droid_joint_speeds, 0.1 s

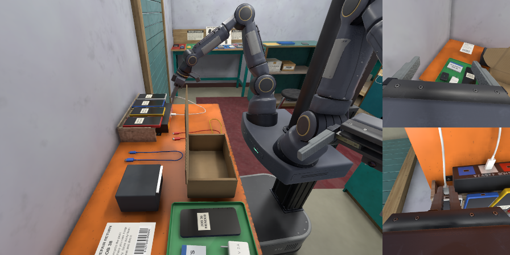R joints 12 18 3 105 -35 32 20, 521 -325 90, 44 -6 -89, 14 99 1, 11. L joints 78 -29 2 127 81 54 66, 303 474 278, 91 25 -33, 25 -97 -6, 110. Torso joints 433. Base. Camera 549 621 487, -11 -83 -55, -99 14 -1

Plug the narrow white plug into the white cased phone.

[0.00, 0.04, 0.00, -0.06, 0.01, 0.02, -0.01, 1.00, 0.00, 0.00, 0.00, 0.00, 0.00, 0.00, 0.00, 0.00, -0.001, 0.000, 0.000, 0.00]
